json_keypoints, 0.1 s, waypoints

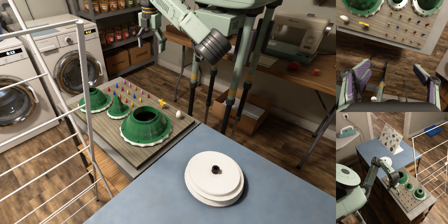R 479 -141 240, 0 -1 -100, 26 -97 1, 103. Base. Camera 1084 526 591, -57 -52 -63, -68 73 1
{"arm": {"points": [479.0, -139.7, 359.6, 463.4, -81.7, 239.0, 494.8, -200.1, 240.2]}, "base": [0.0, 0.0, 0.000]}

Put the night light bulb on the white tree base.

{"arm": {"points": [487.8, -117.0, 353.9, 471.3, -74.8, 233.9, 503.3, -159.7, 233.9]}, "base": [0.0, -0.1, 0.000]}
